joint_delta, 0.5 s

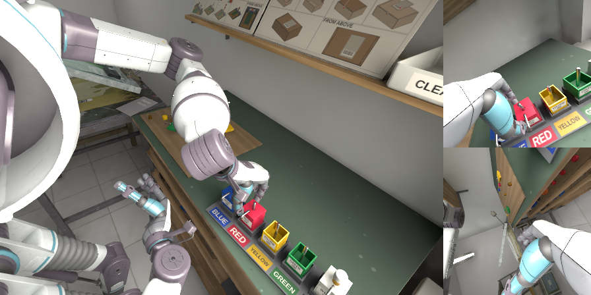R joints -6 45 -32 128 120 -39 37, 224 25 908, -29 82 50, 51 57 -64, 119, tips 21 -14 152, 30 130 154, 6 130 155. L joints 92 9 -103 120 32 -104 118, 468 -184 874, 1 -4 -100, -99 -11 0, 28, tips 21 -25 153, 22 -89 155, 9 -56 78. Torso joints 493. Base. Camera 171 -463 1395, 45 63 -63, 83 -56 3

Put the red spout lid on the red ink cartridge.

Rt500500500i500500500m500500500 L500500500500500500500506t500505500i500495500m500500500 B500500500
